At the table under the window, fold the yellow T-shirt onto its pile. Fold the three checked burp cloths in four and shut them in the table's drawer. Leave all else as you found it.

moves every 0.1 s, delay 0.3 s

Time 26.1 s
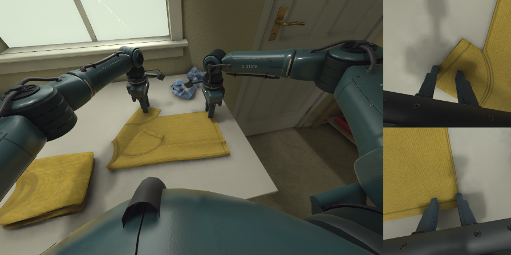C549 R516606361500600500483500599032e578537319 L451606369500600500505500400032e431546297 E486549

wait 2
R500504500500500500493 L500504500500500500493
hold
R501504500500500500493 L500504500499500500493
L500504500499500500493
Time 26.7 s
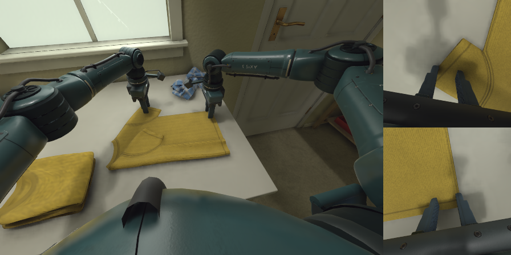C549 R516607361500600500483500599031e578538320 L451606369500600500505500400032e431546297 E486549

R501504501500500500493
L500504499500500500493
R501503500500500500495
L499505500499500500496
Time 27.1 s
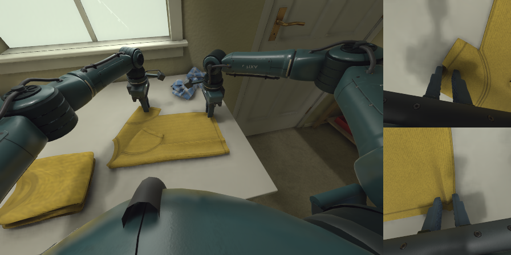C549 R516606361500600500483500599016e578538320 L451606369500600500505500400018e431546297 E486549

R500504501500500500497
L500504500499500500497
hold
hold
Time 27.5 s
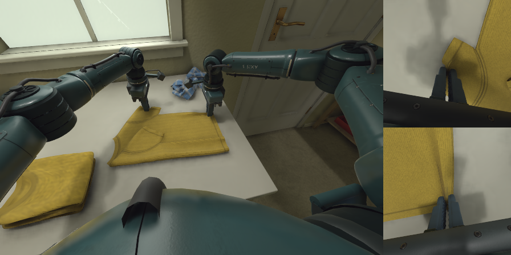C549 R516606361500600500483500599005e578538319 L451606369500600500505500400006e430546297 E486549

R500504500500500500497
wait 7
L500505499
hold
hold
hold
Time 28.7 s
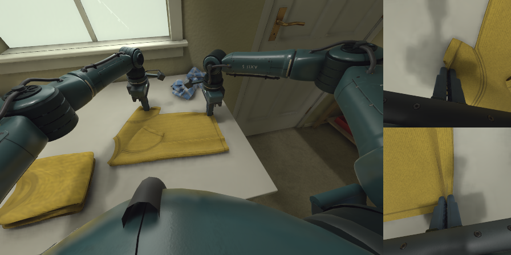C549 R516606361500600500483500599004e578538320 L451606369500600500505500400004e431546297 E486549

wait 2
R500500500502500500500 L500498499501500501500
R500496500504500501500 L500491497502499501500
R500491500505500501500 L500482495504498501500
R501487499506500501500 L501475493505498501500
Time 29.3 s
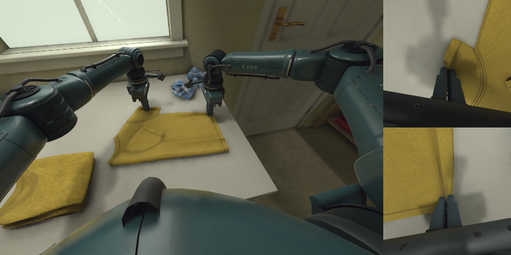C549 R516606361500600500483500599004e578538320 L451606369500600500505500400004e430546297 E486549

R501487499508500502500 L501474490507498502500
R501488498509500502500 L502476487509497502500
R500490496509500502500 L502479484510497502500
R500491495510500502500 L503481481510498502500
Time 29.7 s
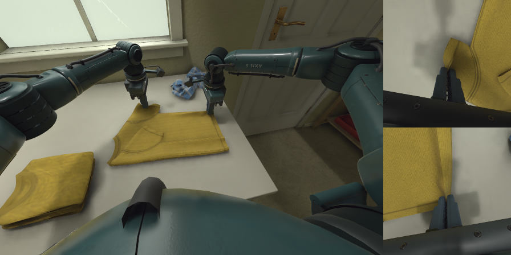C549 R516603360499600507483493598004e581536318 L451600367498600506507506400004e421543295 E486549

R501493494510500503500 L504485479510498501500e473490487
R501494494510500503500 L505489478510498501500e476491487
R501495493510500502500 L505493477510498502500e480492488
R501496492510500502500 L505495475511498502500
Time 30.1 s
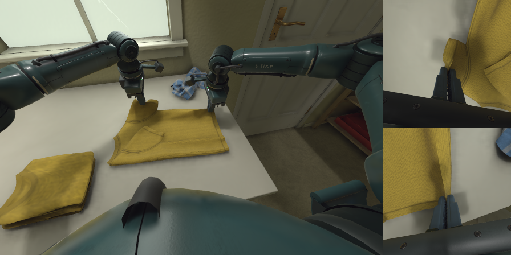C549 R517599359496598520484479596004e587533315 L452590360495598520510521403004e408539290 E486549

R502497491510500503500 L504495474511498501500
R502498491510500503500 L504497474510497501500
R502501491509500502500 L505501475509497501500
R502502491508500501500 L505505475509498501500
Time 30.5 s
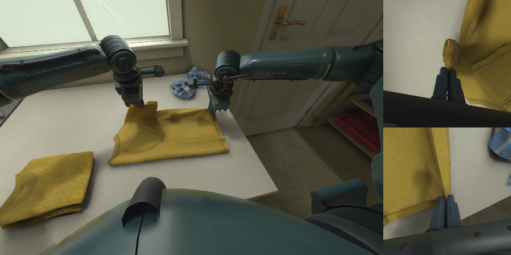C549 R517596356493594535485465592004e592532312 L453586351492593535513536408003e398535285 E486549

R501504491508500501500 L505509475508498501500
R501504491508500502500e507501496 L504511476508498501500
R502505492508500502500 L504513478508498501500
R501505493507500502500 L503514480508498500500
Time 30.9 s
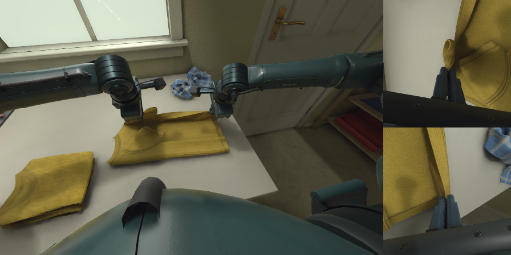C549 R518596352490588547486452587004e596534310 L455586340489587549515550415003e393535281 E486549

R501508493506500501500 L502518482507498500500
R501508494506500501500 L502521484507498500500
R501508495505500501500 L503520486506498500500
R500507496504500501500 L503518488504499500500
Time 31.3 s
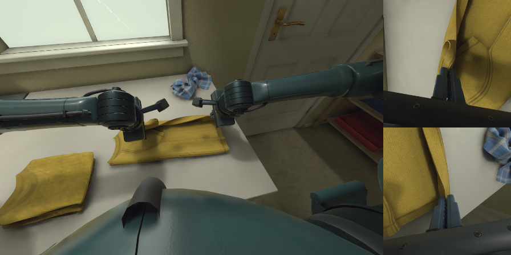C549 R519598349488582556487442581004e598536308 L457592330487580558517560422003e391539280 E486549

R500506497 L502514492
R500504498 L501510495501500500500
R500502499 L500505497
hold
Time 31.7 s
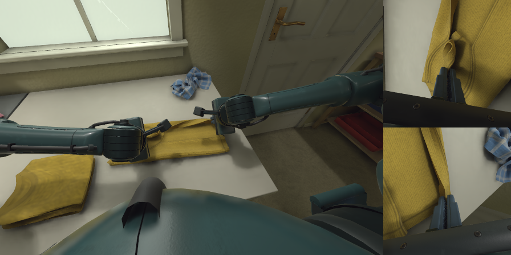C549 R519601347487577562488436576004e599539308 L458600324486575565519566427003e392546280 E486549

hold
hold
hold
hold
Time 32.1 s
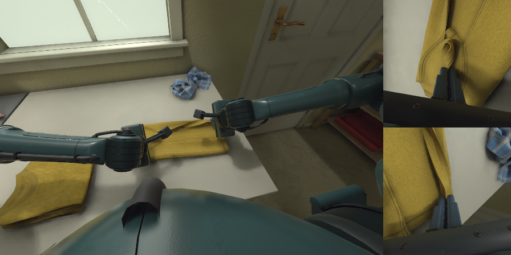C549 R519603346486577563488436576004e599540308 L458603323486575565519567428003e392548280 E486549

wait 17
R500500500500500500519 L501500499498500500514
R500500500499500500500 L501499498496500500500
L501498498496500499500
R500500499499500500500 L501499498496499499500
R500500499498499500500 L501499497495499499500
R500499499 L501499497495500499500e501494501
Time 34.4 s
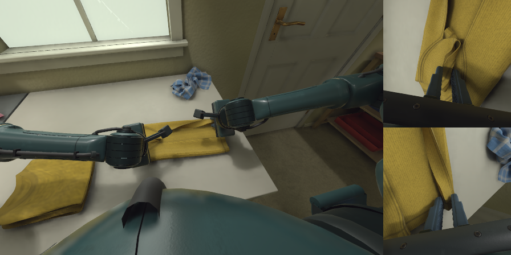C549 R519603346486577562488437577021e599539308 L458602322486577562519564426017e392548280 E486549

R500499500499500500500
hold
hold
hold
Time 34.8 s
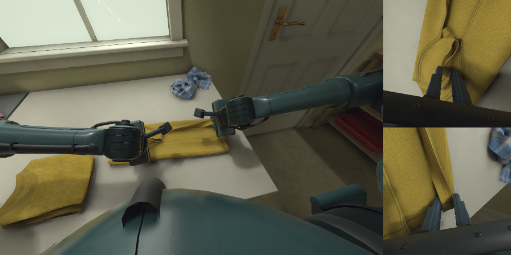C549 R519602346486579560488438578023e599539308 L458602321487581557521559422017e392546280 E486549

R500501498499500500500 L500501499496500499500
R500501496497500499500 L500501498493500498500
R501501493495500499500 L500501497489500497500
R501500491494500498500 L500501495486500497500
R502500490493500498500 L501501495485499496500
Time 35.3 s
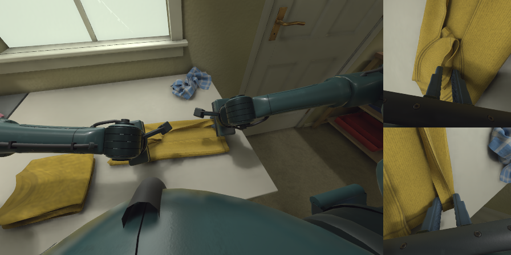C549 R519602346486579560488439578023e599539308 L458602321487582556521557421017e392546280 E486549

R501500490493500498500 L502501494485499496500
R502501489493500498500 L501501493485500496500
R502501488492500498500 L501501493485501496500
R502500488491500498500 L501501492485501497500
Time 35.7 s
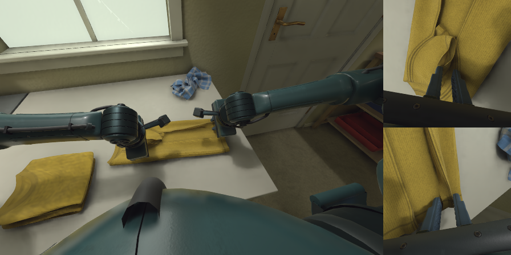C549 R519603342488584553486446583023e599538308 L459603319491591539524540412017e391544280 E486549

R503499487490501498500 L502500491485502497500
R503499486489500498500 L502500490485502497500
R503498486489500497500 L502499490487502497500
R503494487487500497500 L502496490492501498500
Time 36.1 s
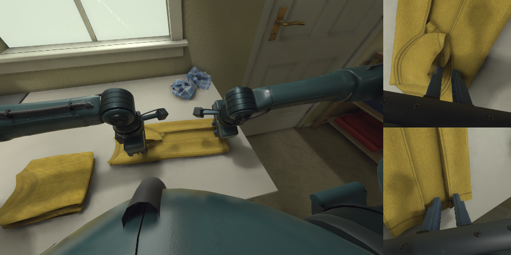C549 R520603337491590543485456589023e599536308 L459603316496598518525519405017e391544280 E486549

R503490488486500497500e498489501 L501492490
R503486490486500497500 L501487492
R502483493487500496500 L501483494500500500500
R500482496488500497500 L500481497
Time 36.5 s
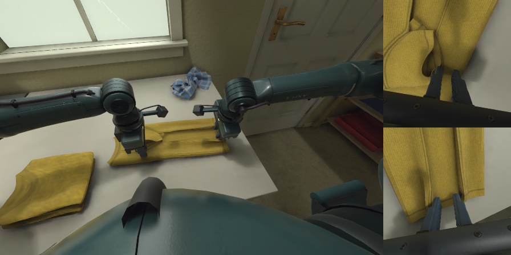C549 R521602331494596527484473595023e599535308 L460602312500600500522500403017e392545280 E486549

R500483498490500498500 L500481499e501488501
R500486500493500499500 L500484500e500488501
R500490500496500499500 L501488500
R500495500498500499500 L500494500
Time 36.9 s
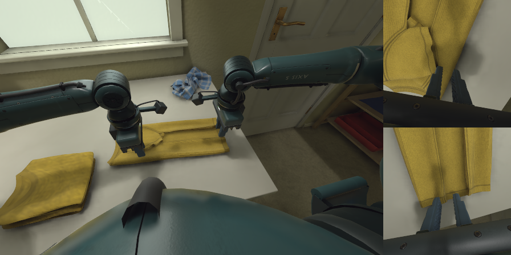C549 R522594328498600506483494598023e596530309 L460595309500600500522500403017e391541280 E486549

hold
L500500500
hold
hold
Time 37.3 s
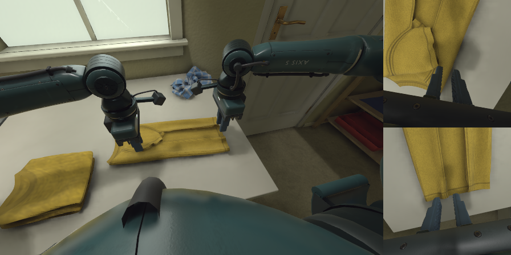C549 R522589328500600501483499599023e596528310 L460590309500600500522500402017e391538280 E486549

hold
R500500504499504500516 L504500499501497500520
R499500509499508499500 L509499498502493500500
R498500514499512499500 L514498498503488499500
R498500517499515499500 L517497497505485499500
R498500517500517499500e491496505 L519497497505485499500
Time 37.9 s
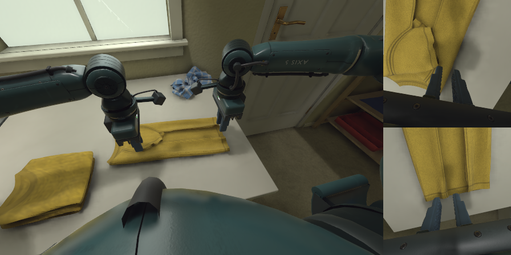C549 R522589328500600500485500599023e595528310 L461590309500600500524500403023e391538280 E486549

R497500516500517499500 L519498498505485499500
R497500516499516500500 L519499499505484499500
R498501515499516500500 L520499499505484500500
R498500513499517499500 L520498500505484500500
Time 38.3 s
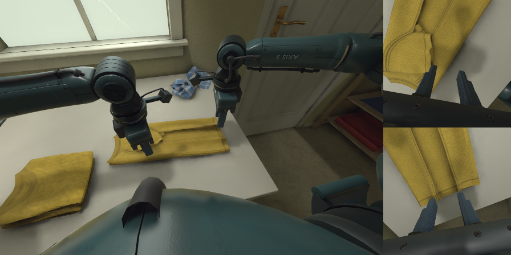C549 R521590335501600498506502600039e592528312 L468589308501600507542506410037e395537283 E486549

R498500511500517499500 L520499501505485499500
R498500510500516499500 L520500502505485499500
R499500509499516499500 L520500502505484499500
R499500507499516499500 L521499503505484499500
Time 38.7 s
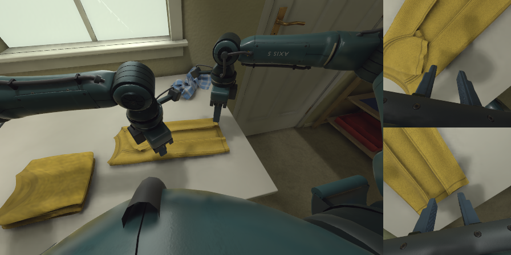C549 R520590341501600497530503595039e589528314 L476589307499599514562512422037e402537288 E486549

R499500504499516499500 L521499504505484499500
R499500502500517499500 L521500505505485498500
R500500502500517499500 L522500505505486497500
R499501502500516499500 L523501506505486496500
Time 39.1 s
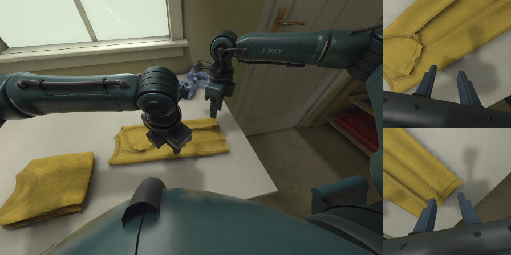C549 R520590345502600495552503585039e587528315 L485589308496598521578516440037e412536292 E486549

R499501501499516499500e497497501 L525502507505486496500
R500502500499516499500 L526503508505487496500
R500502500500516499500 L526504508505487496500
R499504500500517498500 L526505508505486496500
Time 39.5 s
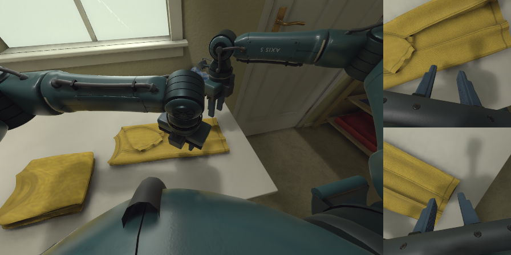C549 R519590346502600494573503568039e585528315 L495589311495596528591516462037e424537296 E486549

R499505500500517498500 L526506509505486496500e528501503
R499506500499516499500 L525507509506487497500
R499506500499516499500 L524507509506487497500
R499507499500516498500 L523509509505487496500
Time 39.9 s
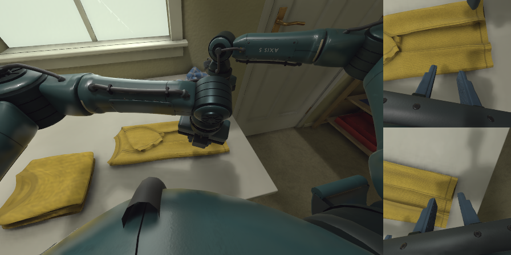C549 R519591346502600493586502551039e585528316 L505590314494594533597513480037e433538297 E486549

R499509499500516498500 L521510510505487496500
R499515499500512499500 L518515509504489496500
R499520500500509500500 L513519509502492497500
R498521500500505500500 L508520509501495498500
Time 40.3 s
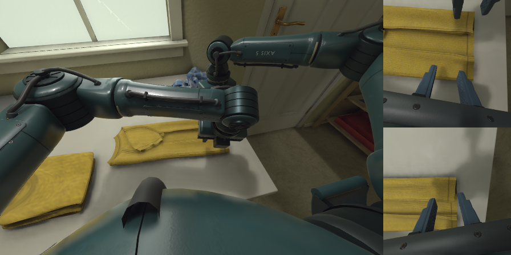C549 R518594346502600492596500529039e584529316 L515594317492592539600509500037e445540298 E486549

R499518500500503500500 L505517507
R499511499 L503510504501499499500
R500503500 L501503501
hold
